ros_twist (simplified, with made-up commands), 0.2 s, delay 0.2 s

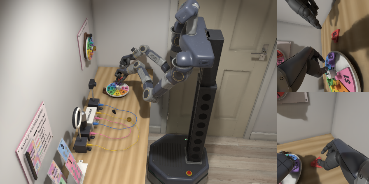R 496 -316 899, 34 49 -81, 81 -59 -1, 11, tips 15 28 124, 16 66 125, 7 44 74, -10 40 66, -21 39 59. L 519 -166 874, 53 34 -78, -58 81 -4, 8, tips 15 -31 124, 15 -63 126, 7 -44 70, -10 -40 63, -21 -40 57. Base. Camera 242 1578 2148, 5 -79 -62, -100 -7 1

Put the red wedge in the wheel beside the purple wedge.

right_twist: {linear: {x: -0.027, y: 0.049, z: -0.069}, angular: {x: -0.19, y: 0.23, z: -0.82}}
right_gripper: {position: 0.012}
right_thumb: {thumb_x: 0.000, thumb_y: 0.000, thumb_z: 0.000}
right_index: {index_x: 0.000, index_y: 0.000, index_z: 0.000}
right_middle: {middle_x: 0.000, middle_y: 0.000, middle_z: 0.000}
right_ring: {ring_x: 0.000, ring_y: 0.000, ring_z: 0.000}
right_little: {little_x: 0.000, little_y: 0.000, little_z: 0.000}
left_twist: {linear: {x: -0.001, y: 0.218, z: 0.045}, angular: {x: 0.03, y: 0.01, z: -0.04}}
left_gripper: {position: 0.008}
left_thumb: {thumb_x: 0.000, thumb_y: 0.000, thumb_z: 0.000}
left_index: {index_x: 0.000, index_y: 0.000, index_z: 0.000}
left_middle: {middle_x: 0.000, middle_y: 0.000, middle_z: 0.008}
left_ring: {ring_x: 0.000, ring_y: 0.001, ring_z: 0.005}
left_little: {little_x: 0.000, little_y: 0.000, little_z: 0.000}
cmd_vel: {linear: {x: 0.000, y: 0.000}, angular: {z: 0.00}}
